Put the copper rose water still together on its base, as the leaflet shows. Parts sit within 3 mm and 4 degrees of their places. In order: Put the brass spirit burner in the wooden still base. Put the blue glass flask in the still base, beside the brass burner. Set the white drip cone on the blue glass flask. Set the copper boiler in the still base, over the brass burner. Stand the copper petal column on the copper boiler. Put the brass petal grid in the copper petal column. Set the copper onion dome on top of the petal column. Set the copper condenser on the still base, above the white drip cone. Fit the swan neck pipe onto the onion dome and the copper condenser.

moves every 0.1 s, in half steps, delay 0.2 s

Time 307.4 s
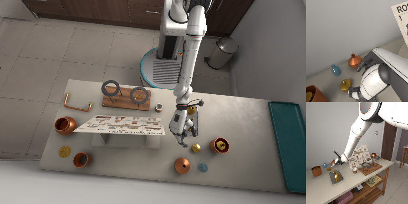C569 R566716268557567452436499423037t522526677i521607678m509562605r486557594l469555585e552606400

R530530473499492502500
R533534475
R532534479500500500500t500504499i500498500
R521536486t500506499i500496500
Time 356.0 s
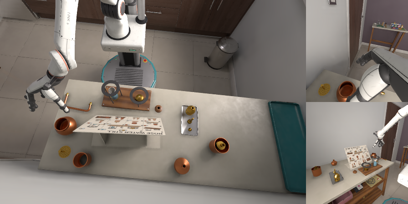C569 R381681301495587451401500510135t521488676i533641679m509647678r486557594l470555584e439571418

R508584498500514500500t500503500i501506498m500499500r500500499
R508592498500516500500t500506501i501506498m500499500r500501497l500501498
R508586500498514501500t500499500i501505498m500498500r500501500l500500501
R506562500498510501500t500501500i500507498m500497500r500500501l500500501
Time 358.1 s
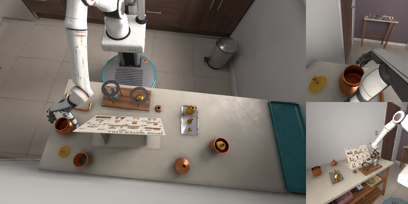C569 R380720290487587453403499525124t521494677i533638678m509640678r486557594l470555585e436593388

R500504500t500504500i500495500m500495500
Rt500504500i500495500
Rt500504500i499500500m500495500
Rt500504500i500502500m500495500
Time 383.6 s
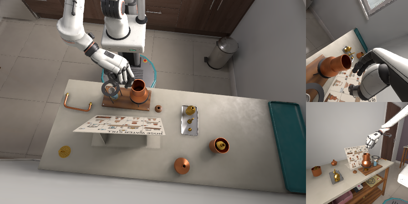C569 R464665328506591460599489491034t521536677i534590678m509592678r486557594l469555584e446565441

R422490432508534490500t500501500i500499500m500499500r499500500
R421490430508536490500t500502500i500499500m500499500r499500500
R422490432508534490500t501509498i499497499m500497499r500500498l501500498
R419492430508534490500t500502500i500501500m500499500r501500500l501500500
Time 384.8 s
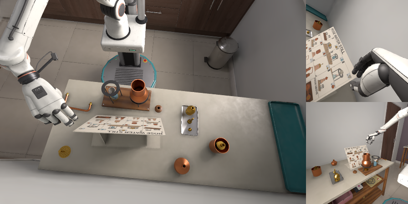C569 R412662283510596475558474423022t521545677i533588678m509588678r486557593l470555584e425579408

R431560444511528501500
R437568449509524502500
R437574451509524504500
R440576452507522504500
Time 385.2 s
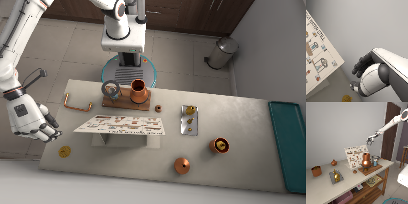C569 R396673271509598482540480410022t521545677i533588678m509588678r486557593l470555584e418591396

R442578451507522504500
R442580453506522507500
R444578455504522507500
R447572458503522505500
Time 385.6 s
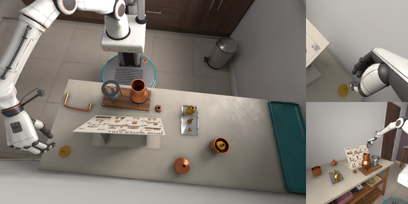C569 R380692259505599490523489403022t521545677i533588678m509588678r486557593l470555584e412607385

R458560466502518506500
R473542476500512506500
R486520487497508505500
hold
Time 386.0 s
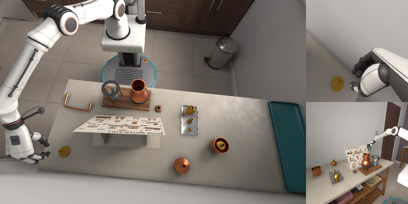C569 R371704253502600492512492401022t521545677i533588678m509588678r486557593l470555584e409622379

hold
hold
hold
hold
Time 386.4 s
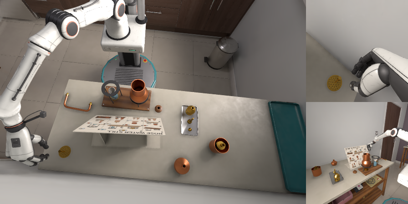C569 R370706251500600491509491401022t521545677i533588678m509588678r486557593l470555584e409622379

R502498501
R505498503
hold
hold
hold
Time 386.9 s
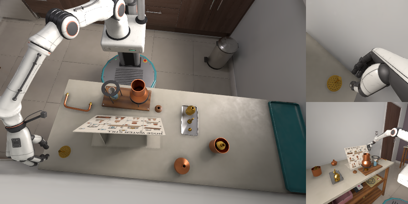C569 R371706251500600491509491401022t521545677i533588678m509588678r486557593l470555584e409622379

R516516504
R533536508
R544550509
R541550508500500500500t500503500i500498500m500497500
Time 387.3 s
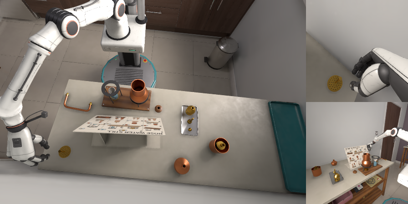C569 R373708252500600491509491401022t521545677i533588678m509588678r486557593l470555584e411620379

R531544506t500505500i500496500m500495500
R516534504t500505500i500496500m500495500
R507518504t500505500i500496500m500495500
Rt500505500i500496500m500495500
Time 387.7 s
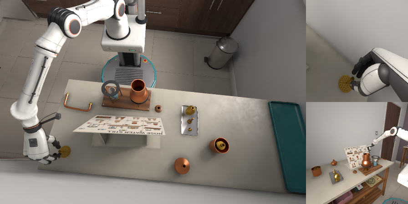C569 R380719253500600491509491401015t522548677i533586678m509584678r486557593l470555584e413620378

Rt500505500i500496500m500495500
R501498502t499500500i500495500m500499500
Ri500495500
Rt500503499i500500499m500498499
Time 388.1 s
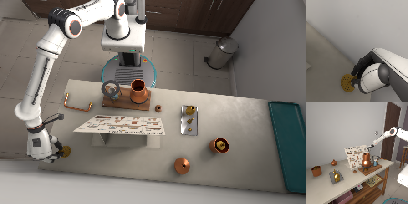C569 R381720253500600491509491401006t522552677i534580678m509579679r486557593l470555584e413620378

Rt501509498i500500499m499496499r499500499l500500499
Rt501512497i499498499m499494498r499500496l500500496
Rt501510497r500500496l501501496
Ri499495499r500500496l501501496
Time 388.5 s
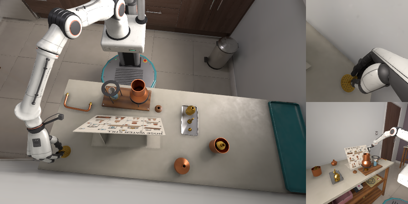C569 R381721253500600491509491401004t522554677i534580678m509579678r486557593l470555584e413620378

R501494502i499494498r500500496l501501496
R501476502t500509497r500501496
R502452501r500501496l500501497
R511428501500498500500t501510497r500501496l500501497
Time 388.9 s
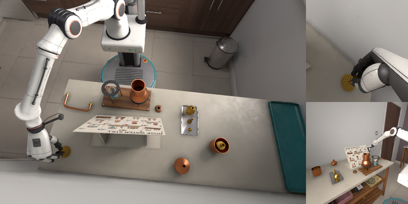C569 R381720253500600491509491401002t522555676i534580678m508577678r486557587l470557578e413620378

R523414502500496500500m500495498r500501496l500501497
R537406500500492500500t501512496i498494497r500501497l500501497
R548404502502490499500r499502498l500501498
R556406502502490499500i498494498r499502498
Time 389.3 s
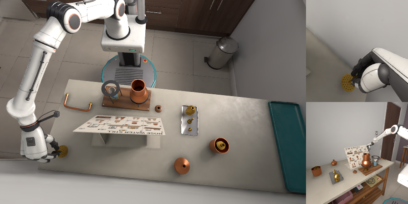C569 R385702253501600491512491401002t522555676i534579678m509577678r486558581l469558574e416611381

R561410502500490500500l500501499
R565410503500490500500
R563410504502488499500
R563410504502488499500
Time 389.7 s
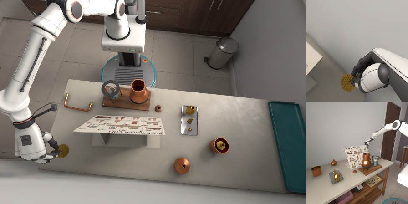C569 R398682253501600491519491402002t522556676i533580678m509577678r486560580l469560572e422601385

R564414506499490498500
R565416512498490499500
R567416517499488498500
R570422529499488498500
